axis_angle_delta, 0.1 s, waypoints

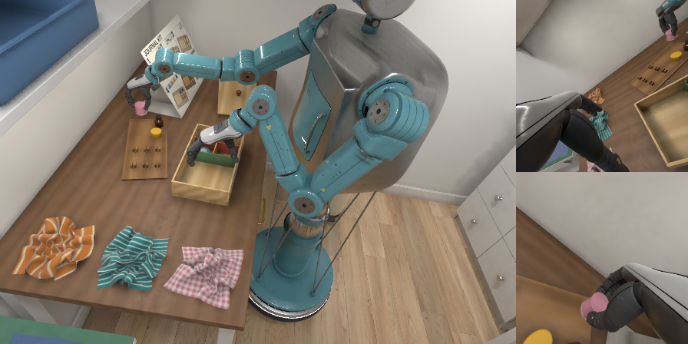R 649 -348 110, 0 0 -100, 93 -37 0, 33, tips 16 23 124, 21 71 125, 4 72 125. L 401 93 244, -1 0 -100, -100 0 1, 96, tips 15 12 123, 21 -106 124, 4 -106 125. Base. Camera 465 742 853, -20 -69 -70, -98 15 14

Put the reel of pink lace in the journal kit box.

right position: -3.2 1.2 0.6; gripper: 1.9; thumb: 0.1 0.8 -0.1; index: -0.1 -0.5 -0.1; middle: 0.0 -0.3 -0.1
left position: 0.0 0.0 0.0; rotation: -0.14 -0.99 0.05 0.8
base: 0.1 0.0 0.0
